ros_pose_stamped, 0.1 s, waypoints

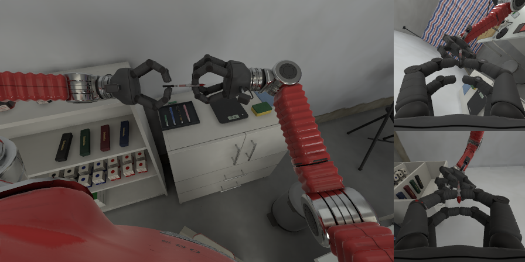R 415 230 1224, -50 87 0, 1 0 100, 2, tips 18 -9 130, 18 9 131, -18 6 129, -18 -6 129. L 389 272 1214, 50 -86 2, -46 -28 -84, 13, tips 18 14 131, 18 -14 131, -18 -14 131, -18 14 131. Camera 83 36 1488, 56 30 -77, 47 -88 0
right_pose: {position: {x: 0.4151, y: 0.2300, z: 1.2239}, orientation: {x: 0.181, y: -0.682, z: -0.683, w: 0.186}}
right_gripper: {position: 0.0021}
right_thumb: {thumb_x: 0.0184, thumb_y: -0.0095, thumb_z: 0.1304}
right_index: {index_x: 0.0184, index_y: 0.0086, index_z: 0.1308}
right_middle: {middle_x: -0.0184, middle_y: 0.0059, middle_z: 0.1289}
right_ring: {ring_x: -0.0184, ring_y: -0.0059, ring_z: 0.1290}
left_pose: {position: {x: 0.3893, y: 0.2725, z: 1.2141}, orientation: {x: 0.364, y: -0.598, z: 0.714, w: 0.014}}
left_gripper: {position: 0.0128}
left_thumb: {thumb_x: 0.0184, thumb_y: 0.0144, thumb_z: 0.1307}
left_index: {index_x: 0.0184, index_y: -0.0144, index_z: 0.1306}
left_middle: {middle_x: -0.0184, middle_y: -0.0135, middle_z: 0.1307}
left_ring: {ring_x: -0.0184, ring_y: 0.0136, ring_z: 0.1307}

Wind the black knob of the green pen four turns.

right_pose: {position: {x: 0.4154, y: 0.2295, z: 1.2244}, orientation: {x: 0.181, y: -0.683, z: -0.684, w: 0.180}}
right_gripper: {position: 0.0000}
right_thumb: {thumb_x: 0.0184, thumb_y: -0.0017, thumb_z: 0.1258}
right_index: {index_x: 0.0184, index_y: -0.0042, index_z: 0.1231}
right_middle: {middle_x: -0.0184, middle_y: -0.0036, middle_z: 0.1227}
right_ring: {ring_x: -0.0184, ring_y: 0.0036, ring_z: 0.1229}
left_pose: {position: {x: 0.3889, y: 0.2726, z: 1.2143}, orientation: {x: 0.358, y: -0.601, z: 0.714, w: 0.010}}
left_gripper: {position: 0.0133}
left_index: {index_x: 0.0184, index_y: -0.0146, index_z: 0.1310}
left_middle: {middle_x: -0.0184, middle_y: -0.0133, middle_z: 0.1298}
left_ring: {ring_x: -0.0184, ring_y: 0.0138, ring_z: 0.1308}
